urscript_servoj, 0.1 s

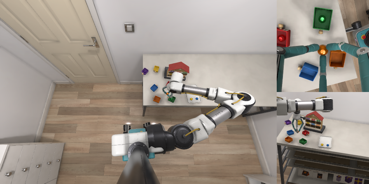R joints 91 74 -117 135 71 -72 -60, 389 -313 116, 0 -1 -100, -57 82 -1, 18, tips 0 -15 198, 13 7 199, -14 8 199. Torso joints 503. Base. Camera 30 -17 1152, 36 -3 -93, -9 -100 -1
servoj([1.5937, 1.2876, -2.0485, 2.3569, 1.2330, -1.2607, -1.0559])
rq_move(229)
set_thumb([0.000, -0.015, 0.198])
set_index([0.013, 0.007, 0.199])
set_middle([-0.014, 0.008, 0.199])
set_torso([0.503])
set_base([0.000, 0.000, 0.0000])

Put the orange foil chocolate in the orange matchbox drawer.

servoj([1.5387, 1.1473, -2.0552, 2.4163, 1.1587, -1.2518, -0.8042])
rq_move(250)
set_thumb([0.000, -0.010, 0.197])
set_index([0.005, 0.003, 0.196])
set_middle([-0.006, 0.004, 0.196])
